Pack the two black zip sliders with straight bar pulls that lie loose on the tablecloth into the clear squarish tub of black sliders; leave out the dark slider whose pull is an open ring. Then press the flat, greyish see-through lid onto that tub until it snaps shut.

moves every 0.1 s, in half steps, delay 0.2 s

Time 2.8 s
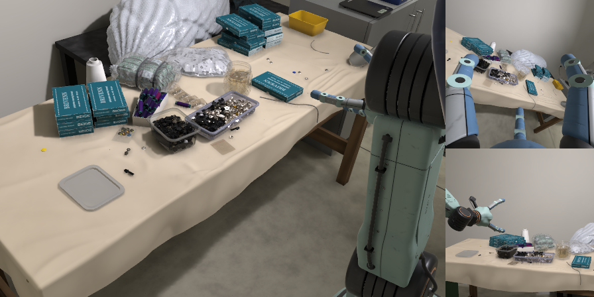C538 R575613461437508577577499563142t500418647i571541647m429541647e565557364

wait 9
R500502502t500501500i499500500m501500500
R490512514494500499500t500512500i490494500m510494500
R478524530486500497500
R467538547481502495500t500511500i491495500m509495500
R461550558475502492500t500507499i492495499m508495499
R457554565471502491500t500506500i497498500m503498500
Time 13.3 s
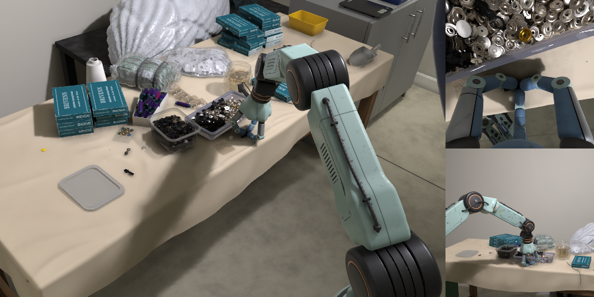C538 R532696525484598513599515506008t500487632i508505631m488507631e555600438

R500502500
R500494500
R500486500
R500478502
R498472501
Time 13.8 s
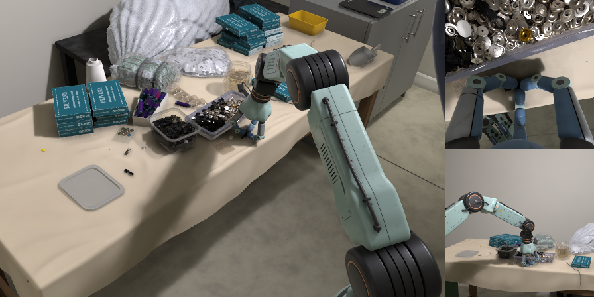C538 R532695524484598513599515506008t500487633i508505631m489507631e555600438

R490460499
R479448495502500500500i498499500m503496498
R457442489505502503500
R434440485509504504500
R420446484511504505500t500503498i499500499m502496498
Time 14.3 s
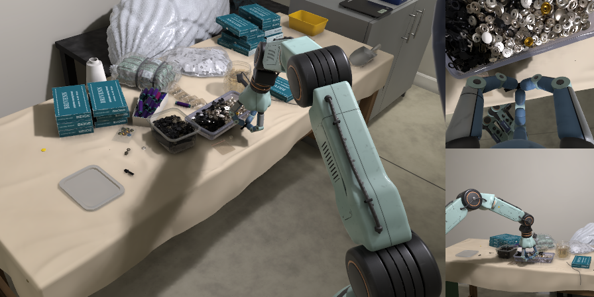C538 R530686524484598514599516506008t500487633i508505631m489507631e555596435

R414454482512504503500t500502498
R408462481508504502500
R404470482504504501500i500501500
R404480482500504500500m502497498
R402488481497504497500i499499499
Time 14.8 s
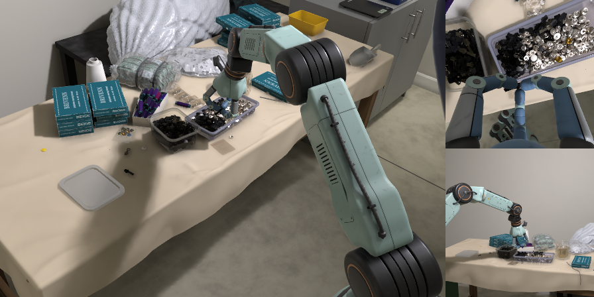C538 R508672519481595523598519503008t500487633i508505632m488507632e547589426

R402492481495504497500m502498499
R413496484495504497500t500502499
R433498487495504497500i500499500
R453498490m502498498
R474498496498500500500m502497498
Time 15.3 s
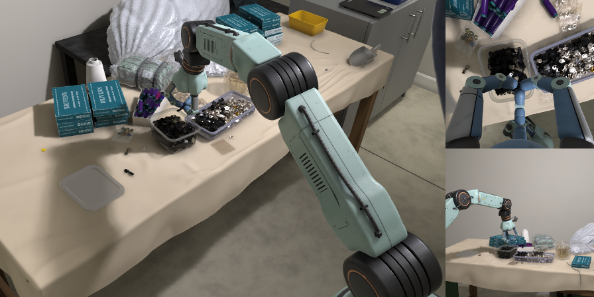C538 R482668514485596521599516499008t500487632i508505631m488507632e536599426

hold
Ri499500499
Rm501498498
R500504500
R496520501497500497500
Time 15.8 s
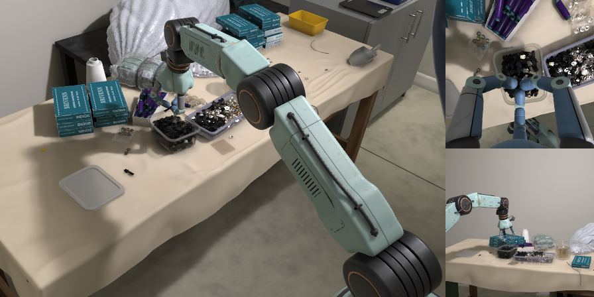C538 R476668512486597520599515498008t500487633i508505632m489507632e532604428

R493536502491500494500
R489548503489500493500t500503498m502498499
R489548503489500493500
R493540502
R498534501496500499500
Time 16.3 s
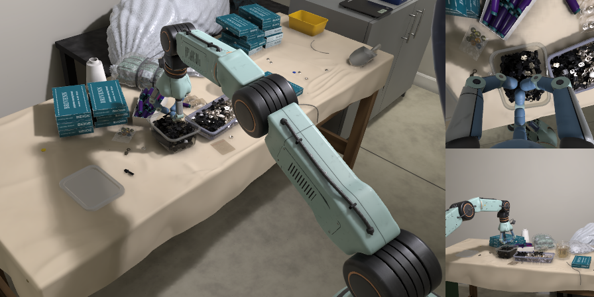C538 R474674513489598515599511497008t500487633i508505631m488507631e530614432

R500528498
R500526500t500502499i500499500
R500514500t500501500i500499500m500499500
Rt500499500i501501500m499501500
Rt500497500i503502500m497502500
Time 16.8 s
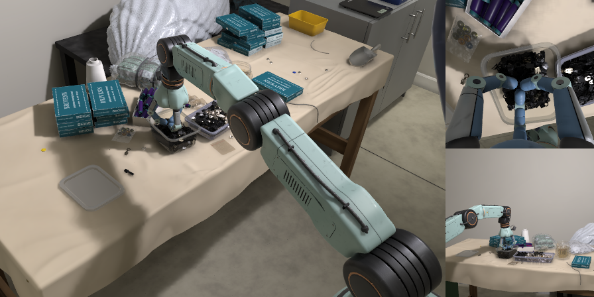C538 R473684513491599511600509496008t500487633i508505631m488507631e529623435

Rt500495500i504503500m496502500
Rt500496500i506503501m497502501
Ri505503501m497501502
hold
Rm499500501
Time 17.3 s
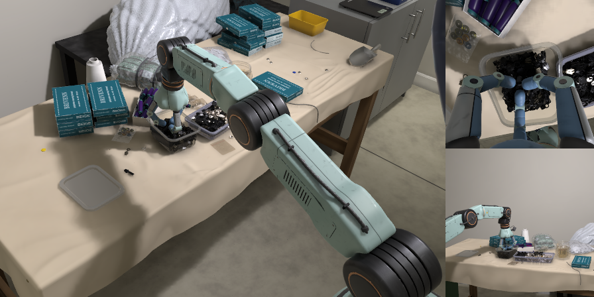C538 R474684513491599511600509497016t500483633i512507631m486509631e529623435

hold
hold
R500480500
R498458500t500497500i503502500m497502500
R489448485503504503500
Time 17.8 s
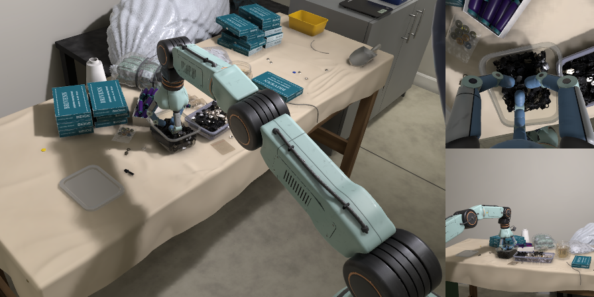C538 R474684513491599511600509496020t500482633i515509632m484509633e529623435

R480452466504510507500
R467464442505516512500
R459482426506520516500
R455496416506520516500
R454504414505520514500
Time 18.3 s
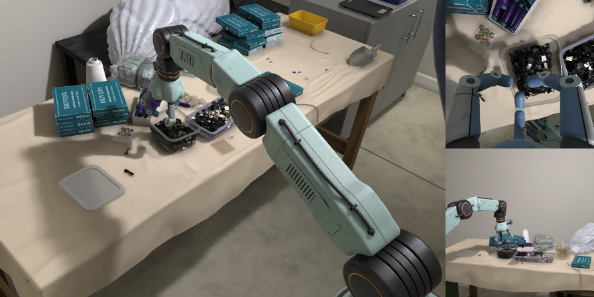C538 R469673506487598515598515490026t500479633i518511632m482510633e529607427

R455518418498520508500
R454528422493520502500
R458536430490518499500
R462538437488516497500
R472532454488512497500
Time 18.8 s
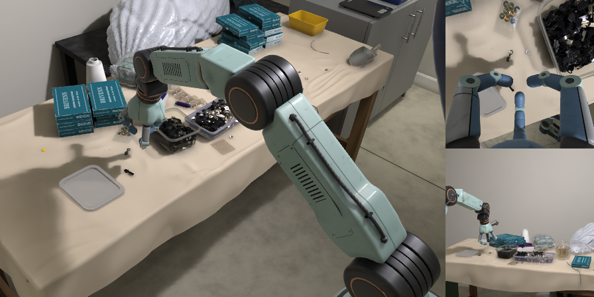C538 R457675483480596519593525471026t500479633i518511632m482511633e525592410

R479524468492510498500
R490512483
R497502495
hold
hold
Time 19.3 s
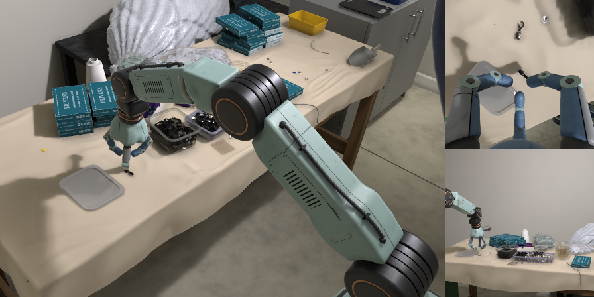C538 R450683471484598514589520460026t500479633i518511632m481511633e521595407

hold
R500500500
hold
hold
hold
hold
